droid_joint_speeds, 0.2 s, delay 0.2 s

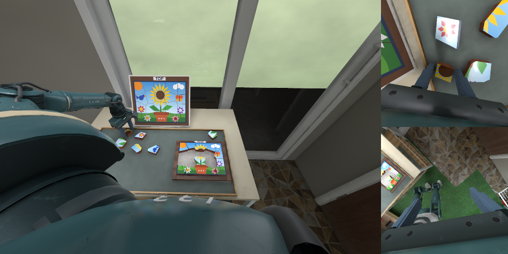R joints -9 132 34 100 -45 100 -150, 362 -316 1281, 0 0 -100, 0 -100 0, 110. L joints 47 80 -79 69 -85 58 -96, 349 610 805, 0 0 -100, -99 -13 0, 49. Torso joints 440. Base. Head 32 46. Camera 98 43 1369, 59 37 -72, 53 -85 0

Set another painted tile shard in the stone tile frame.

[0.00, 0.00, 0.00, 0.00, 0.00, 0.00, 0.00, 0.00, -0.01, 0.00, 0.00, -0.01, 0.01, 0.00, -0.02, 0.72, 0.000, 0.000, 0.000, 0.00, 0.00, 0.00]
